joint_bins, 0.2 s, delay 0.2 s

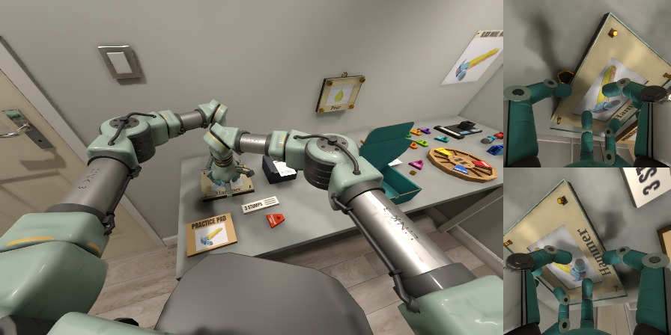R joints 91 -15 -100 62 -120 91 87, 518 184 35, 15 6 -99, -81 58 -9, 48, tips 0 -32 133, 27 16 133, -28 16 132. L joints 91 26 -102 58 -109 104 -98, 604 223 35, -14 -6 -99, -10 -99 7, 48, tips 0 32 133, 28 -16 132, -28 -16 132. Torso joints 264. Base. Camera 109 17 525, 73 13 -67, 17 -98 0

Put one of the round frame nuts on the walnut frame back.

128 133 128 142 120 123 142 86 128 128 128 128 128 128 128 128 128 127 120 125 107 134 138 109 86 128 128 128 128 128 128 128 128 128 128 128 128 128
